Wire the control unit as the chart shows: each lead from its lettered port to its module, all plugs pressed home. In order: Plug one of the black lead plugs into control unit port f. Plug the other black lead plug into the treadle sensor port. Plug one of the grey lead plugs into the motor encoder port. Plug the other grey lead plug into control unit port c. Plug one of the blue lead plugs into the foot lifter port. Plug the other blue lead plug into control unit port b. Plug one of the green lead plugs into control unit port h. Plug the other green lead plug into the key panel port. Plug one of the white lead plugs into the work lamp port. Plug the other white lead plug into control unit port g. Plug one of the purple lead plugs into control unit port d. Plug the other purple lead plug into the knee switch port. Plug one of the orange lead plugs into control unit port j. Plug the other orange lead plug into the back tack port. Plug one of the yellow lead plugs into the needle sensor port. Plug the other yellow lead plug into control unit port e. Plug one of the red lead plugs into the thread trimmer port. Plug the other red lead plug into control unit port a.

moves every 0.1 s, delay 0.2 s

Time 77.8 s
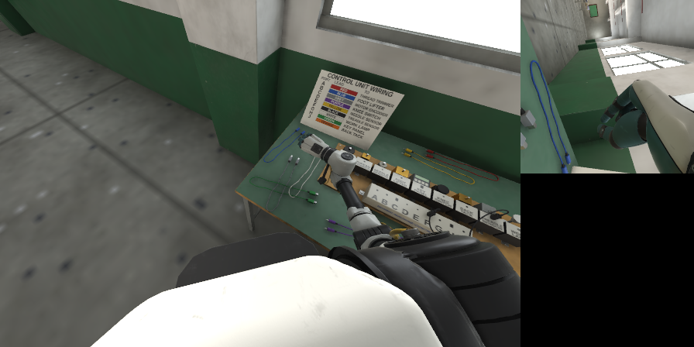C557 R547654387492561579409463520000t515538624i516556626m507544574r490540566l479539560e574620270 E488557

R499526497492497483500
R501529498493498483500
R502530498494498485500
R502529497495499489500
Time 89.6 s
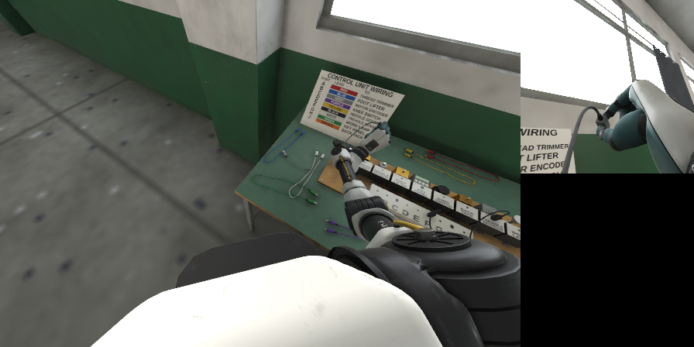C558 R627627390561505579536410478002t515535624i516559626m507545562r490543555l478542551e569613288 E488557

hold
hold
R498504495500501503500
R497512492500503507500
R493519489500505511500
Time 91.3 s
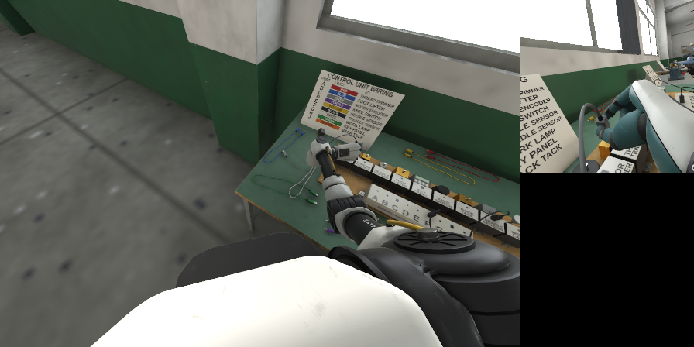C558 R608650384567546558574451454002t515535624i516559626m507545563r490543555l478542551e559615290 E488557

R495501496502508518500t502511497i502489497
R494502496502506518500t502513496i502487496
R493504497501505518500t502512496i502488496
R493511497501504515500t502511497i502489496
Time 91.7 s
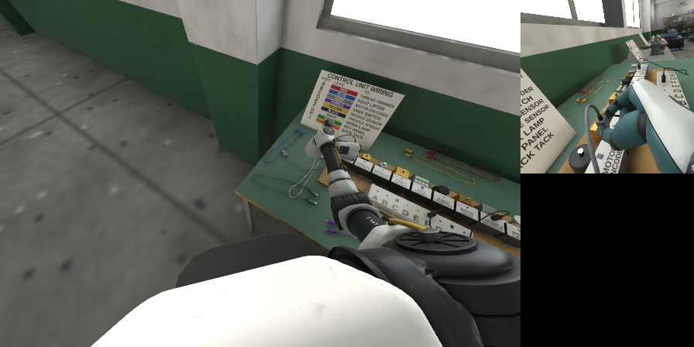C558 R606652382558562553579474444002t515535624i516559626m507545563r490543555l478542551e562613292 E488557

R494515498501503513500t502512496i502488496
R496519498500502508500t502511497i502489497
R498517498500501504500t502512496i501488496
R498511498i501489496
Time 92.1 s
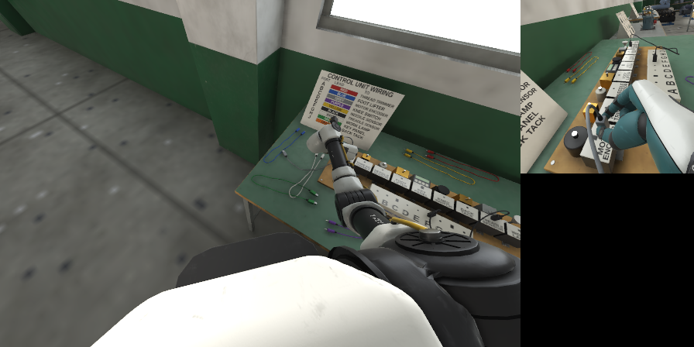C558 R604659382550570551579486441002t515535624i516559626m507545563r490543555l478542551e563612293 E488557

hold
Rt502511497
hold
hold
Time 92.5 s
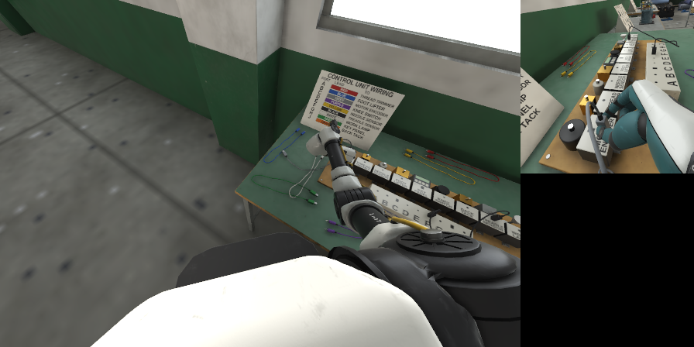C558 R603662381550570551579487441002t515535624i516559626m507545563r490543555l478542551e562612294 E488557

hold
hold
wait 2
R503499503503500500500
R508501507505500500500
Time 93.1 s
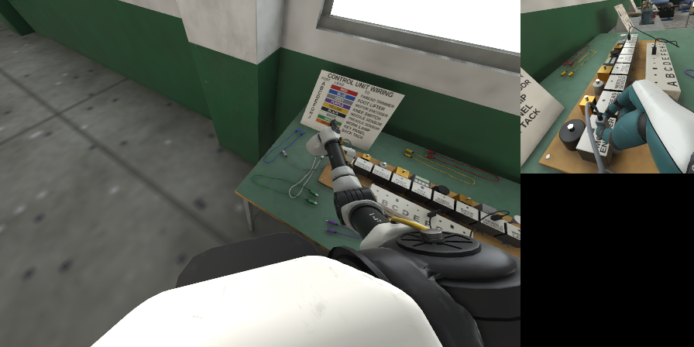C558 R603662382550570551580487441002t516535624i516559626m507545563r490543555l478542551e562612294 E488557

R511502509506500500500
R511503509506500500500
R508502507506500500500
R505502505505500500500
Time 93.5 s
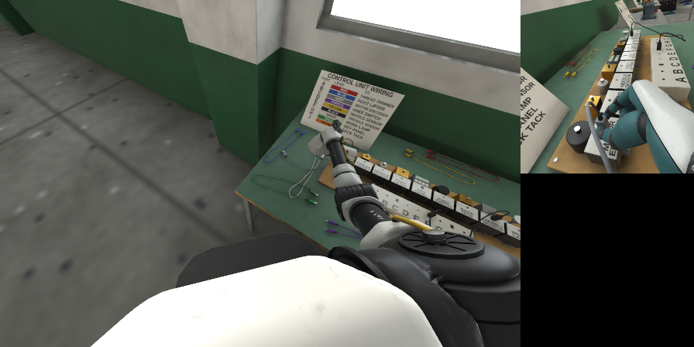C558 R607663385550566556579491440002t516535624i516559626m507545563r490543555l478542551e563609297 E488557

R503502502
R501502501
R500502499
R499501499501500500500
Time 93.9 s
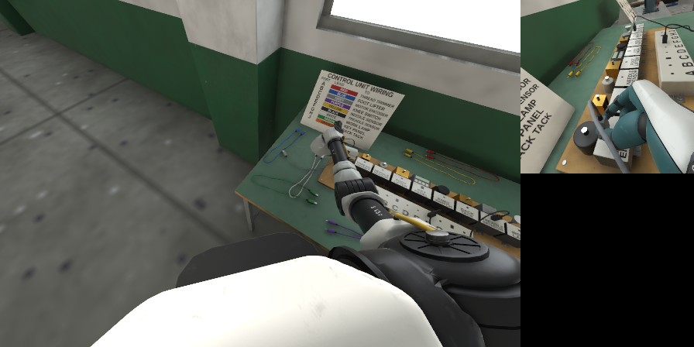C558 R609665387550564559579494440002t516535624i516559626m507545563r490543555l478542551e562607300 E488557

R499501498
R499500499
R500499499
R499499499t501512496
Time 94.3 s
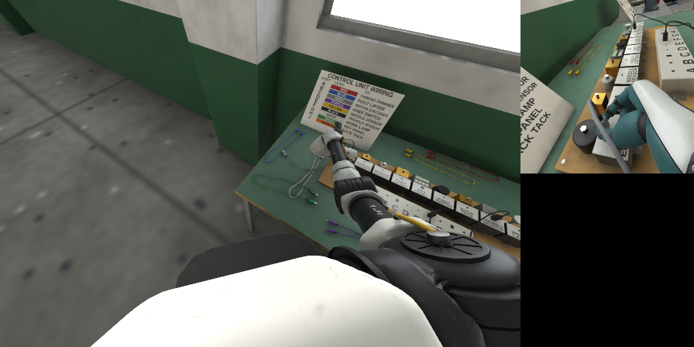C558 R609666387550563559579494439002t516535624i516559626m507545563r490543555l478542551e562607300 E488557

hold
hold
hold
hold
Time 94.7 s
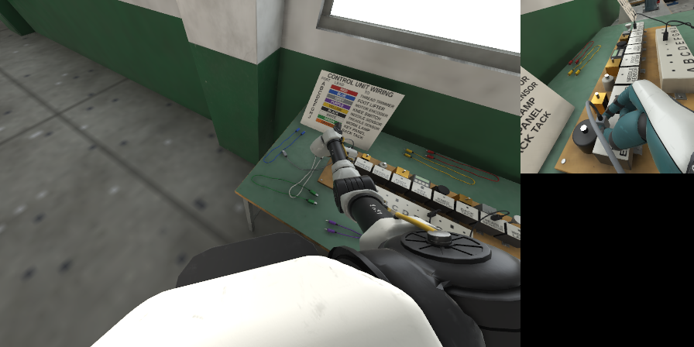C558 R609666387550563559579494440002t515535624i516559626m507545563r490543555l478542551e561607301 E488557

R500499498
R500501498
R500502498
R499502498t500514495i502486495
R499503498t500516494i503484494
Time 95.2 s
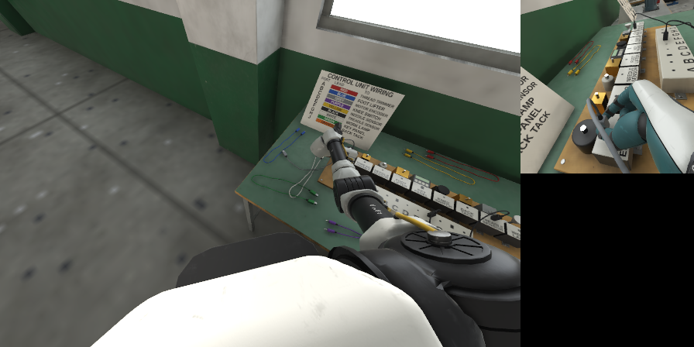C558 R610667387550563559579494439002t516535624i516559626m507545563r490543555l478542551e561606301 E488557

Rt500518493i503481493
R499502499t501520492i504480492
R499501499t501522491i504478491
Rt501523491i504476490
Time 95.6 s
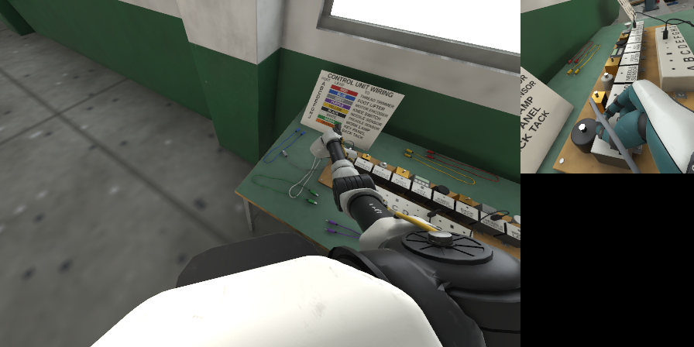C558 R610668387550563559579494439001t516536624i518559626m507545563r490543555l478542551e561606302 E488557

hold
hold
hold
hold
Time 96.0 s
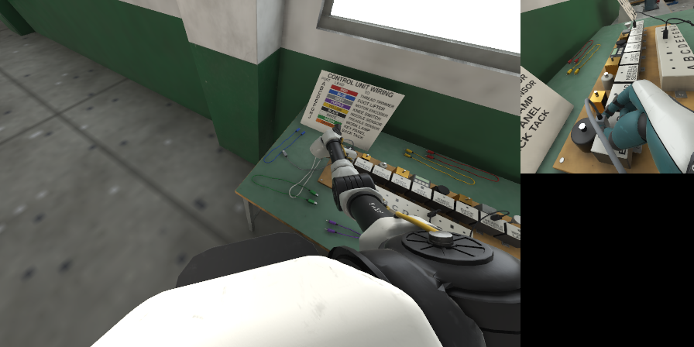C557 R610668388550563559579494439001t516536624i517559626m507545563r490543555l478542551e561606302 E488557

hold
Rt500512496i501488496
R499499498t501500500i500499500
Rt500498500i500502500
R500498499t500496500i500504500
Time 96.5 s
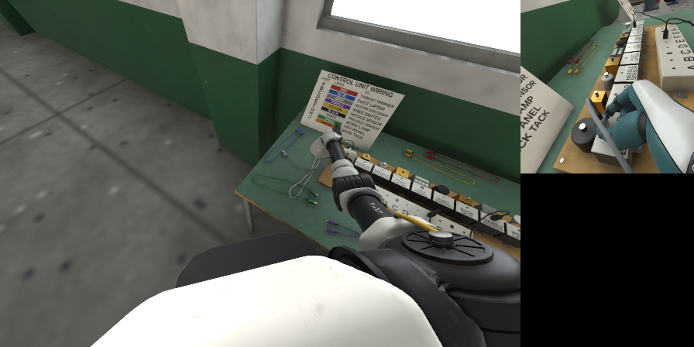C557 R610668388550563559579494439002t516536624i516559626m507545563r490543555l478542551e561606302 E488557

Rt499493500i499507499m500500502r500499502l500499501
R500495499t499493500m500498506r500498506l501497503
R500491499t499497500i499503499m500499504r500499504l500499504
R500487499m500498505r500497504l500499503
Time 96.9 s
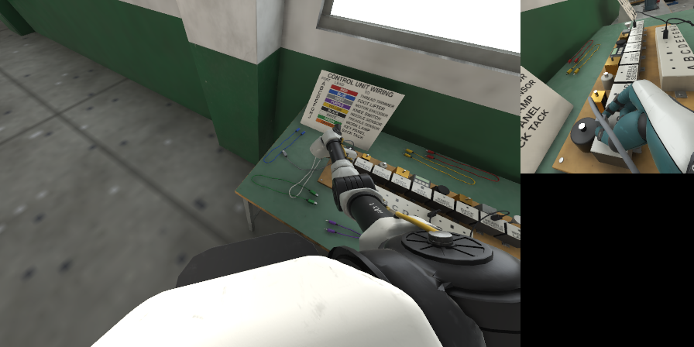C558 R609668387550563559579494439012t516529624i516566626m507545565r490542558l478541552e561606301 E488557

R500484500i500499500m499498504r500499505l501499506
R500485499500500501500
R500489500m500500502
Rm500501502r500500502
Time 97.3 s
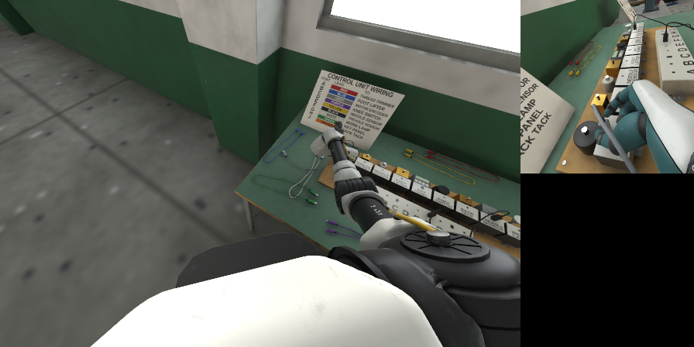C558 R610664388550563559579494440011t515528624i515566625m506542571r490540563l479539557e563607299 E488557

R499497499
Rm500501502
hold
R500499498t500504500i500495500
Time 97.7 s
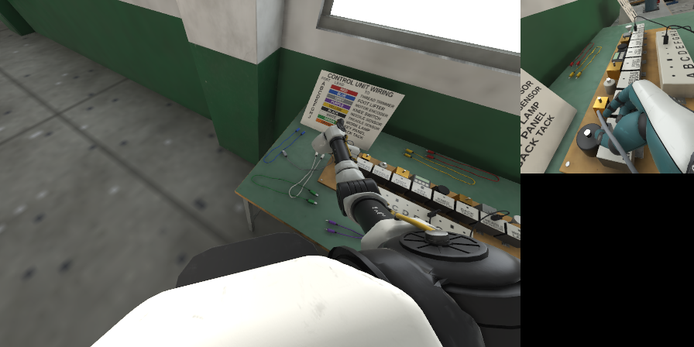C558 R610662388549564559579495439011t515528624i515566625m506543573r490540566l479539559e564607298 E488557

R500500497
R500500496t500504500i500495500
Rt500504500i501495500
Ri501495500
Rt499504500i500495500
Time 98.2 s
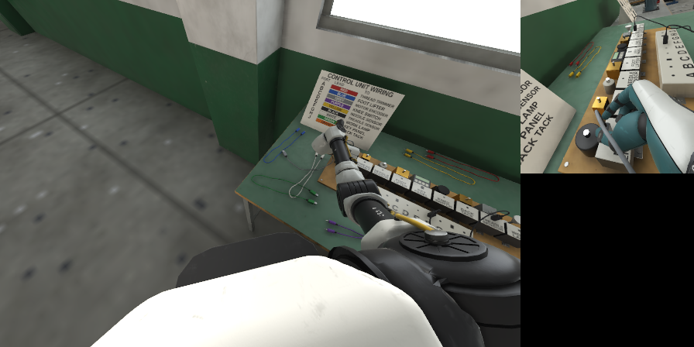C558 R610663387549564559579495439005t515532624i516561626m507543574r490540566l479539559e564608298 E488557

Rt499499500i500495500
Ri500495500
R500499499t500503499i500496499
R499502499t501510498i502492497m500500499r500500498l500501499
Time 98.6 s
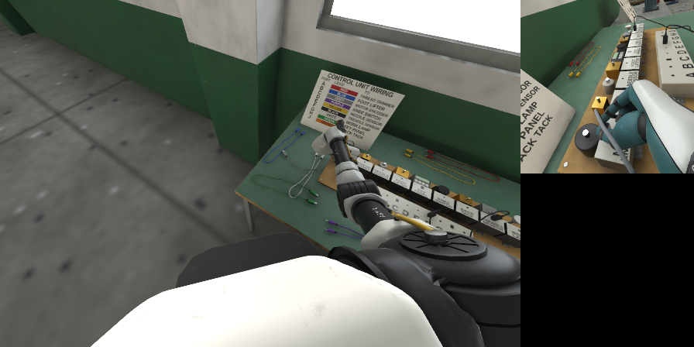C558 R610663387549564559579495439001t515534624i516556626m507543574r490540566l479539559e564608298 E488557

R499505499t501512497i502491496m500500497r500500497l500500497
R498507499t501512497l501500497
R499509498t500514496i502488495m500500497r500500497l501500497
R499510497t500516495i502486494m500500497r500500497l501501497
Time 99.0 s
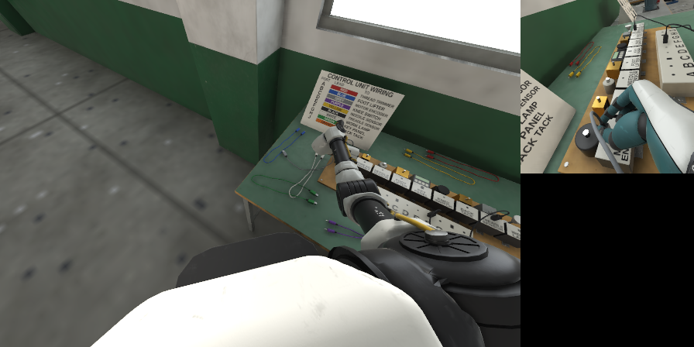C557 R610664388549563560579495439000t517535624i517553625m507543572r490540564l479539557e563607299 E488557

R499512497t500518494i502484493m500500497
R499513497t499520493i502482492m500500497r500500497l500500498
R498514497t499521492i502480491m500500497l500500498
R498515497m500500497r500501497
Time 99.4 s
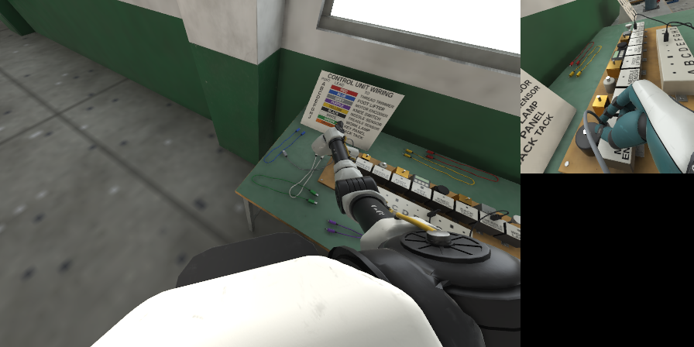C557 R611665389550562560579495439000t519536624i519553625m507543568r490540560l479540554e563606302 E488557

R498514497t499521491m500500497l500501498
R498515497m500501498
R497516497498500501500
Rm500501499r499501499l500501499
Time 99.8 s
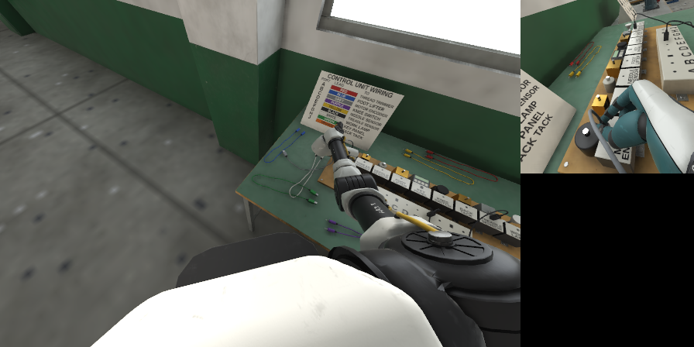C557 R611665389550562561579495439000t518536624i517553625m507543565r490541557l479540552e563606303 E488557

hold
hold
Rt499521492r500502499
R498511498t499519493i503483492r500501500l500500501
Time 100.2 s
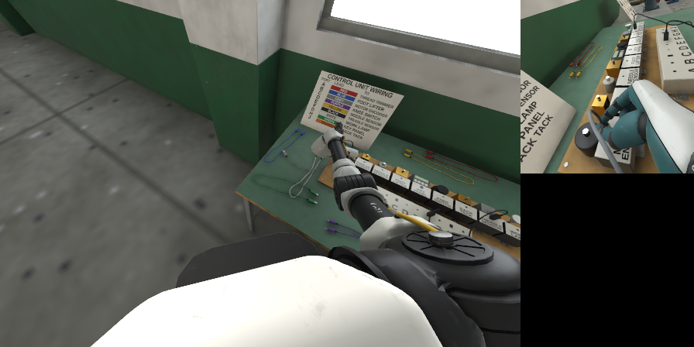C557 R611665389550561561579495439000t518536624i517553625m507545563r490542556l478541551e563605303 E488557

R498504498t498508497i501495497m500500503r500500503l500500503
R498500498t496495500i498509500m500498508r500498508l501498507
R499498499t495491500i497513500m500499507r500499506l500499505
R499498498t496490501i497514501
R498497498t496491501m500500502r500500502l500500502
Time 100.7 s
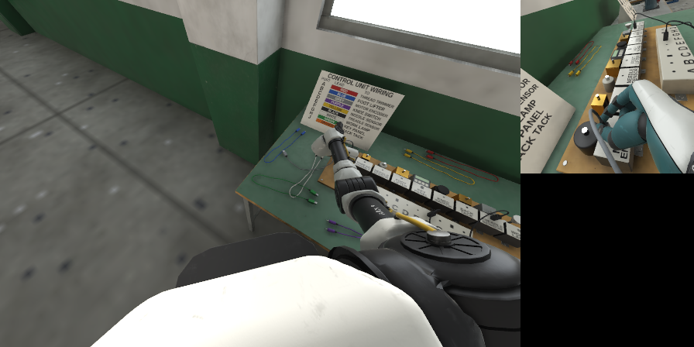C558 R610665387549563560579495439000t518535624i517556624m507543569r490541561l479540556e563607300 E488557

R497493497t499496500i499502500m500500502r500500502
R495491494t501500500i500499500m499500502r500500502
R495489492t501501500m499500502l501500501
R494487492r500499501
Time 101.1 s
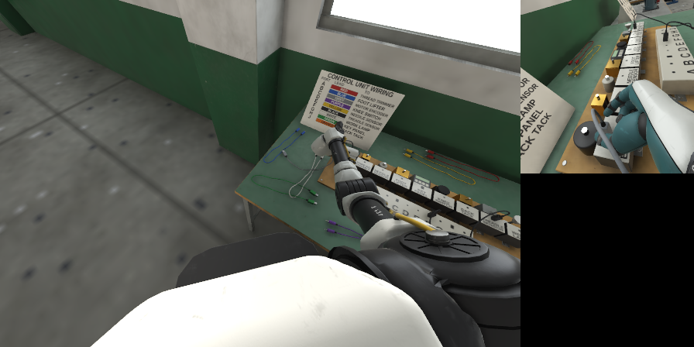C558 R609664386549564559579495439015t515526624i515567625m507543572r490541565l478540558e563608297 E488557

R495488493t500501500l500499501
Rl500499501
hold
hold
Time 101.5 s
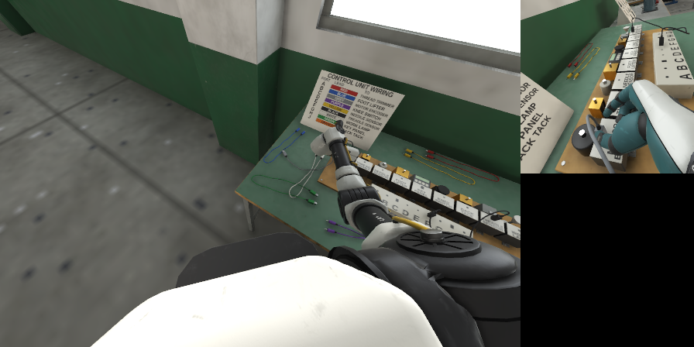C558 R607660384549564559579495439013t515527624i515567626m506543574r490540566l478539560e565611294 E488557

hold
R497491496500500499500t500505500i500495500
R494483493501500498500
R490473489501499496500t500505500i500494500
R489468487501498493500t500504500i501494500
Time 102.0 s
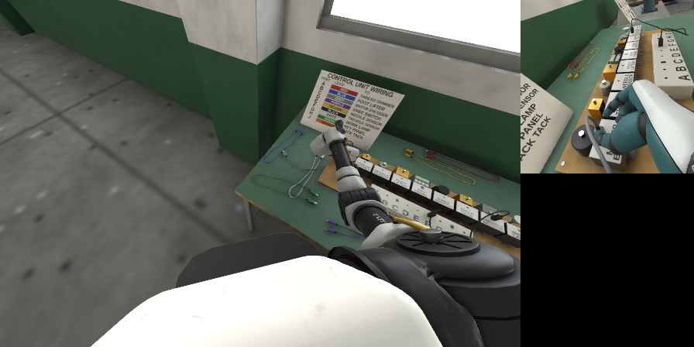C558 R607659384550563559579494439010t515529624i515565626m506543574r490540566l479539560e566612291 E488557

R492466491501497488500t500504500i501494500
R497468497502496484500t500504500
R502473505502496481500t500502499i500497499
R505479509501496480500t500507498i501492498m500500499r500500499l500500499
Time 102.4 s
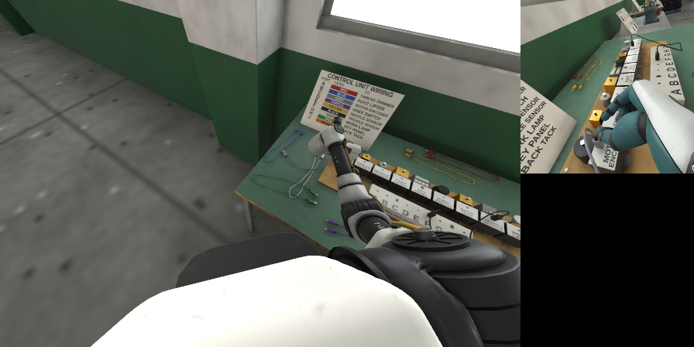C557 R604647380555556562580486442001t515535624i516558626m506543574r490540566l479539560e566616286 E488557

R505483513500495480500t500502499i500497499m500500501r500500501
R504484515499495481500t500506498i501494498m500500499r500500499
R503485516499495482500t501509497i502491496m501500497r500500497l501500497
R501486517499494482500t501509497r500500497l501501497
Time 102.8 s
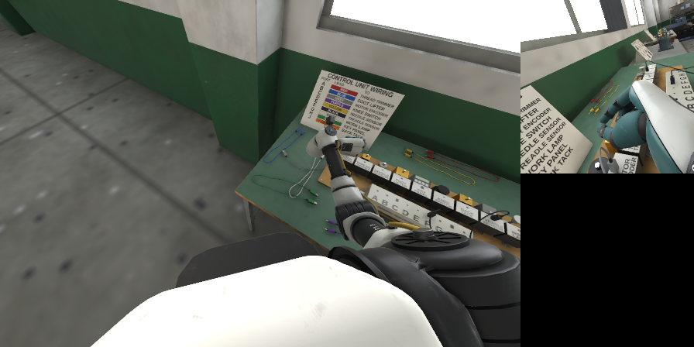C558 R607638385563540566577465447000t515539623i517553624m506543574r490540566l478539559e562616287 E488557

R501485517498494481500t500501500i500499500m500500497r500500497
R500484517498494481500t500499500i499501500m500500497r500500497l501501498
R500481516498495482500i499501500m500500497l500500498
R500478516499495482500i500499500m500501498r500501498l500501498
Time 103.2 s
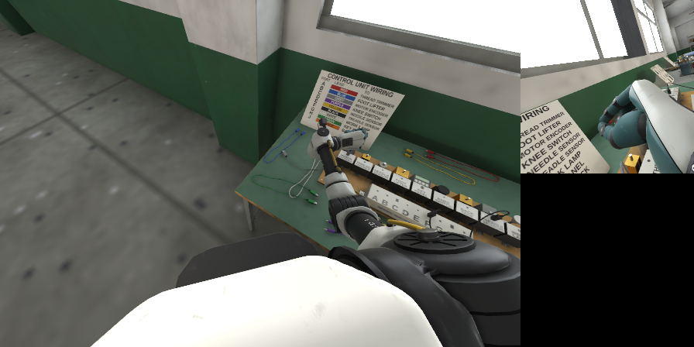C558 R608632392567525570569445454000t515540623i517552624m506543570r490540562l479540556e558614292 E488557

R501474515500494482500t501505499i501495499
R500472514500493482500t501509497i502491496m500501498r500501499l500501499
R500468513501493482500t501509497m500500497r500501498l500501498
R500466512501493482500t500498501i499505501m500499507r500499506l501498506
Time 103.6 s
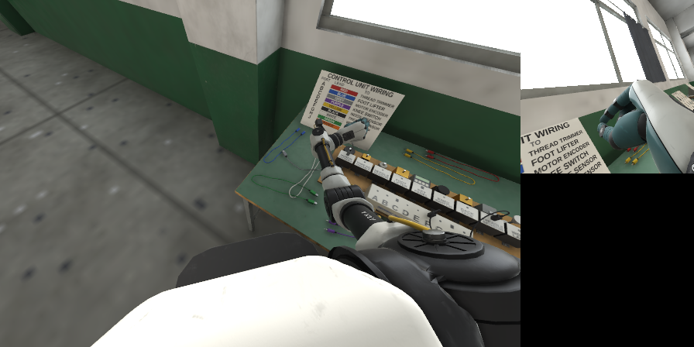C558 R608623399565510575557428460000t515540623i517552624m506544567r490541560l479541554e556611297 E488557

R499464511501493482500
R498464509501493482500t500497502
R495463507501492482500l500500502
R493464506501492482500
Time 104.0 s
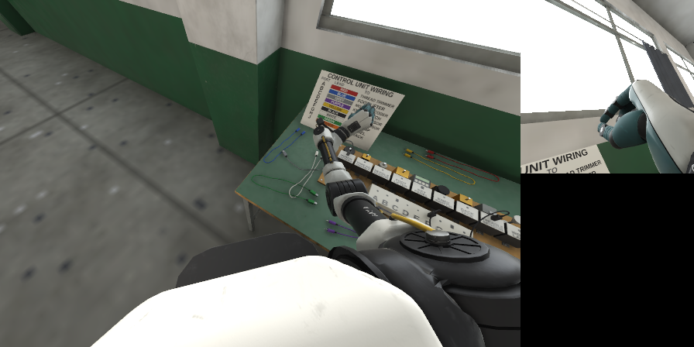C558 R608610405558494581541416465000t515539624i516555625m506543573r490540565l479539559e558608300 E488557

R492465504500493482500
R491467504500493483500
R490472502499494485500
R491476500500496487500
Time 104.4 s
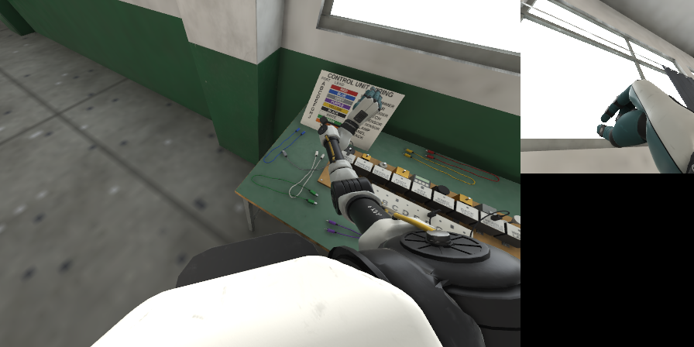C558 R605596408546481587522408468000t515537625i516556625m506543574r490540566l479539560e561608299 E488557

R492481499500497490500
R494485499500497493500
R496491498500498496500
hold
